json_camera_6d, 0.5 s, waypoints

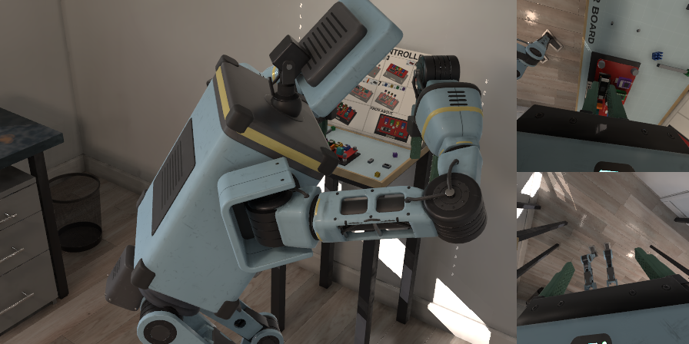R 353 -13 1381, 0 88 48, 12 48 -87, 110. L 193 -106 2033, 0 88 48, 62 -38 69, 17. Base. Camera 1757, 0 -88 -48
{"right": {"position": [0.353, -0.013, 1.381], "rotation": [0.992, -0.061, 0.107, 0.123, 0.478, -0.870], "gripper": 0.110}, "left": {"position": [0.193, -0.106, 2.033], "rotation": [-0.787, -0.299, 0.540, 0.617, -0.377, 0.690], "gripper": 0.017}, "base": [0.000, 0.000, 0.000]}

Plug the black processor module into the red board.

{"right": {"position": [0.353, -0.013, 1.381], "rotation": [0.992, -0.062, 0.107, 0.123, 0.478, -0.870], "gripper": 0.110}, "left": {"position": [0.193, -0.103, 2.033], "rotation": [-0.789, -0.298, 0.537, 0.614, -0.388, 0.687], "gripper": 0.009}, "base": [0.000, 0.000, 0.000]}
